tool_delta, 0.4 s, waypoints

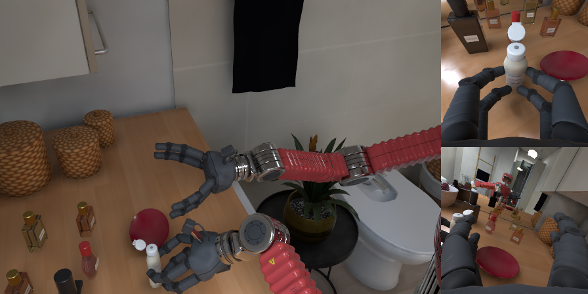R -111 583 697, -93 -7 -35, -30 -40 87, 126, tips 18 -74 147, 18 74 147, -18 74 147, -18 -74 147. L -116 690 546, -83 54 13, 16 1 99, 31, tips 18 24 147, 18 -22 146, -18 -12 144, -18 12 144. Camera 1612, 0 58 81, 100 0 0

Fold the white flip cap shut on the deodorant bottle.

R500500500499500499500t500500500i500500500m500500500r500500500 L497502495476500515485t500492498i500509497m500499500r500501500
